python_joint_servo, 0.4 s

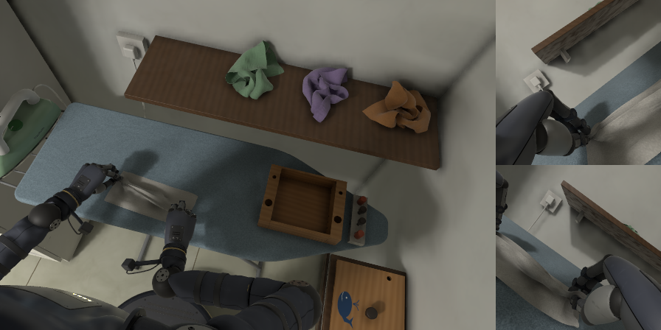R joints 31 32 -102 107 -52 -79 110, 408 -48 910, 60 13 -79, 79 8 61, 0, tips 15 45 121, 24 57 125, 6 56 124, -10 43 56, -22 42 51. L joints -17 21 -14 104 17 -9 2, 471 168 908, 54 -22 -81, -78 22 -58, 0, tips 14 -40 125, 24 -49 125, 5 -49 125, -10 -43 56, -22 -42 51. Torso joints 868. Base. Camera 120 -253 1833, 47 5 -88, 22 -97 7
right.servo_j([0.538, 0.560, -1.778, 1.861, -0.903, -1.377, 1.911])
right.gripper.move(0.000)
right.move_thumb(0.015, 0.045, 0.121)
right.move_index(0.024, 0.057, 0.125)
right.move_middle(0.006, 0.056, 0.124)
right.move_ring(-0.010, 0.043, 0.056)
right.move_little(-0.022, 0.042, 0.051)
left.servo_j([-0.298, 0.369, -0.252, 1.819, 0.289, -0.159, 0.032])
left.gripper.move(0.000)
left.move_thumb(0.014, -0.040, 0.125)
left.move_index(0.024, -0.049, 0.125)
left.move_middle(0.005, -0.049, 0.125)
left.move_ring(-0.010, -0.043, 0.056)
left.move_little(-0.022, -0.042, 0.051)
torso.move(0.868)
base.move(0.000, 0.000, 0.000)

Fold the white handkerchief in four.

right.servo_j([0.546, 0.579, -1.749, 1.918, -0.760, -1.348, 1.845])
right.gripper.move(0.027)
right.move_thumb(0.015, 0.024, 0.125)
right.move_index(0.024, 0.070, 0.125)
right.move_middle(0.006, 0.070, 0.125)
right.move_ring(-0.010, 0.040, 0.064)
right.move_little(-0.021, 0.039, 0.058)
left.servo_j([-0.291, 0.375, -0.248, 1.862, 0.289, -0.306, 0.040])
left.gripper.move(0.026)
left.move_thumb(0.015, -0.024, 0.124)
left.move_index(0.024, -0.069, 0.126)
left.move_middle(0.006, -0.070, 0.125)
left.move_ring(-0.010, -0.041, 0.063)
left.move_little(-0.021, -0.040, 0.057)
